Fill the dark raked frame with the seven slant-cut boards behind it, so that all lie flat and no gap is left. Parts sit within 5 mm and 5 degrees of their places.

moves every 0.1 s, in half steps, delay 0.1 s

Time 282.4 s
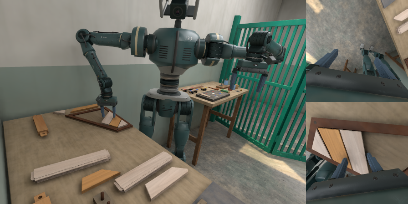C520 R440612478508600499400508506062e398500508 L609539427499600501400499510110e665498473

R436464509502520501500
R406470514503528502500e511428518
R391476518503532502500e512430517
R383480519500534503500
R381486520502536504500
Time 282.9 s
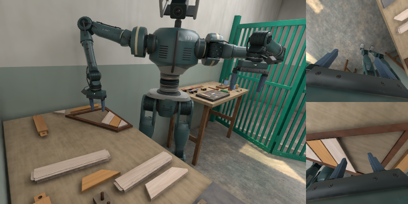C520 R419604481506600499404507527063e401483512 L609539427499600501400499510110e665498473

R381490518502536504500
R381494518502536504500
R380498519502536504500
R384502520502536504500
R384508520501536506500
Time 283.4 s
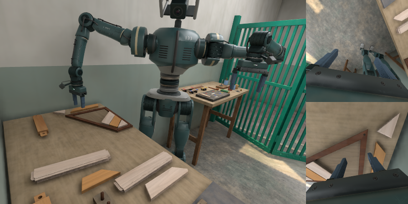C520 R388602487503600499417503556063e402477513 L609539427499600501400499510110e665498473

R388514518501534506500
R403520515502528504500
R428524513500522503500
R456524509500514503500
R476520505500508503500
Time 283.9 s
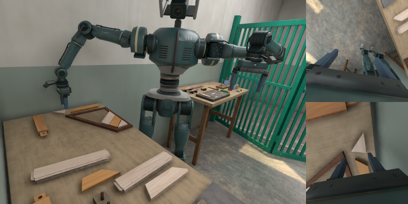C520 R364607491500600499434501575063e400488514 L609539427499600501400499510110e665498473

R489512502
R497508500
hold
hold
hold
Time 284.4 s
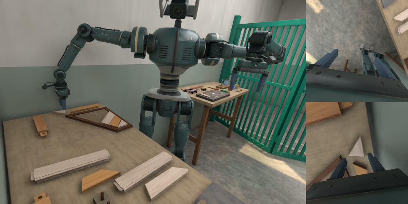C520 R362609491499600499436500577063e399492513 L609539427499600501400499510110e665498473

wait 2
R500510497498500499500
R501522496
R501530496500500497500
R500530497
R500526500
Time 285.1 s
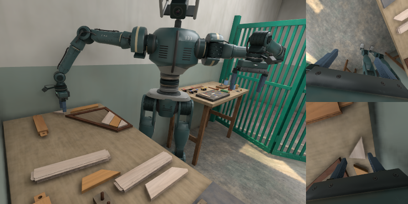C520 R362614491500600499436501577063e399495511 L609539427499600501400499510110e665498473

R500518500500500500484
R499510502
hold
hold
hold
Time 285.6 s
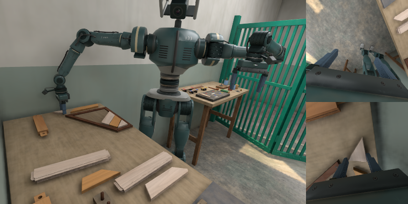C520 R362617491501600499436501577053e399499510 L609539427499600501400499510110e665498473

R502502501500500500493
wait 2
R500488500
R500472500
R498448499
R501432498502500501500
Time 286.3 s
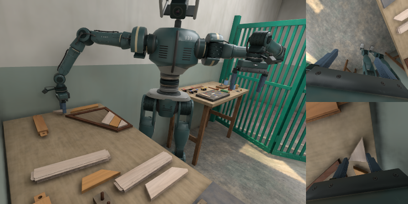C520 R362615491501600499436501577053e399497511 L609539427499600501400499510110e665498473

R500430500
R500442500
R500466500
hold
R498500499502500501500
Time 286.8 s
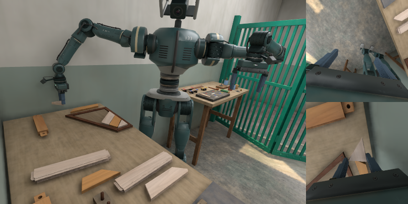C520 R362600491500600499436500577053e401485515 L609539427499600501400499510110e665498473

hold
R500500500
B500500499
B502503495
B507509486
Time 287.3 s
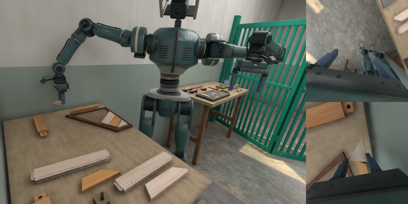C520 R362599491499600500436499577053e401484515 L609539427499600501400499510110e665498473

B513515476
B518521466
B523525458
B526529451
B530532445
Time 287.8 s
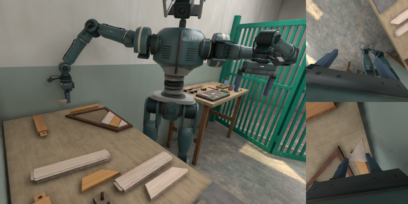C520 R369599499499600500443500583053e409484520 L608539412500600501402499519110e669498453

B531535441
B532535440
B532535441
B531533443
B529531447
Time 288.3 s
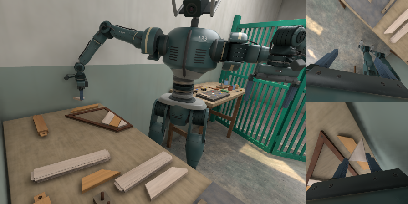C520 R385599515499600500462500592053e429484527 L602539381500600501408499539110e669498408

B525528453
B521524460
B516518469
B511513478
B506507489
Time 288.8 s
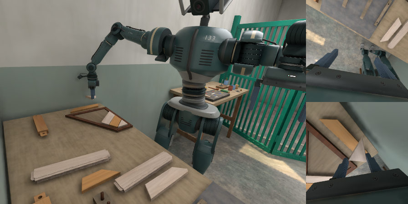C520 R400599525499600500477499597053e446484530 L592540357500600501415499553110e663498373

hold
hold
hold
hold
hold
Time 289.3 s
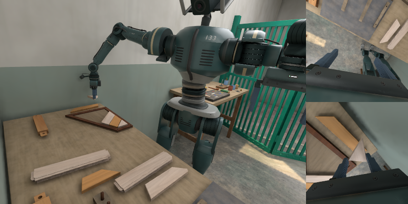C520 R402600526500600500479500598053e447484530 L590539354500600501417499555110e662498369

R498500493500508500500
R495500486500518500500
R492500474500530500500
R492500464500542500500
R490500454499554502500
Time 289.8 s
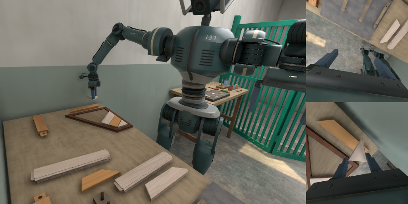C520 R401599523500600500491500600053e447485529 L591539354500600501417499555110e662498369

R486502449499560502500
R486502446500562500500
R486500446500564500500
R486502446500566503500
R486504446500564503500
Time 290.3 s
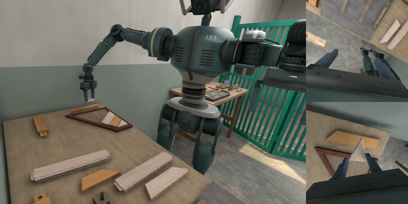C520 R398600510500600500543500591053e444488526 L591539354500600501417499555110e662498369

R486508446499564502500
R486512446499564502500
R486516446499566502500
R486516446500566500500
R486518446499566502500
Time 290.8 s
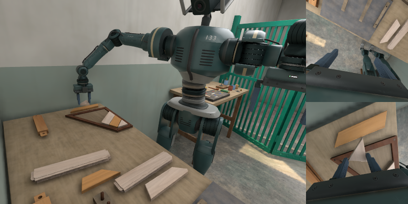C520 R394602496500600500585500553053e442496524 L591539354500600501417499555110e662498369

R486518446499562502500
R488516456499554502500
R491514466500542500500
R494510475500530500500
R495508484500520500500
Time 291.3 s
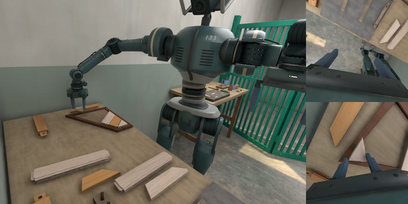C520 R390606485500600500600500505053e440508521 L591539354500600501417499555110e662498369

R498506493
hold
R500502500
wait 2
R500500500500502500500
hold
